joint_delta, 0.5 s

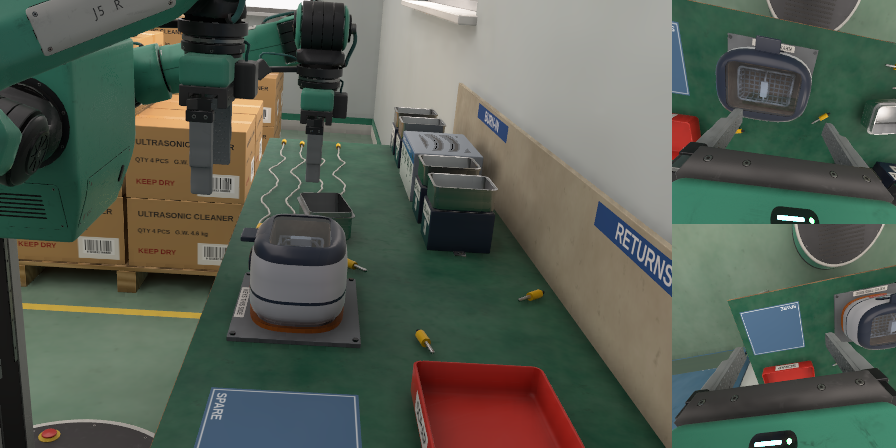R joints 162 77 -130 118 117 -110 41, 391 -427 308, 0 0 -100, 0 100 0, 110. L joints 106 7 -84 93 106 -97 87, 493 -87 232, 0 0 -100, 0 100 0, 110. Torso joints 524. Base. Camera 514 -1155 504, 2 94 -33, 100 0 7

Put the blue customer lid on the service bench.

R500500500500499500499500 L479455488572483540609452 B500500500
